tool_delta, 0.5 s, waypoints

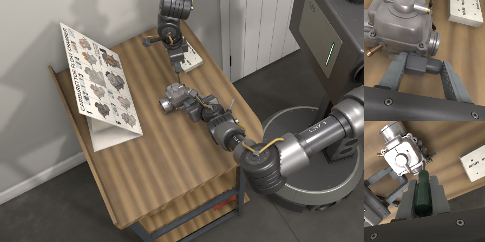R -140 1027 810, -1 100 0, -21 0 98, 18. L -97 1156 741, -40 58 71, 87 0 49, 50. Base. Camera 1989, -10 86 49, 99 12 0

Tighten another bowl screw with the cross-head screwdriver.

R504495503500499637490 L500500500500500500491 B500500500
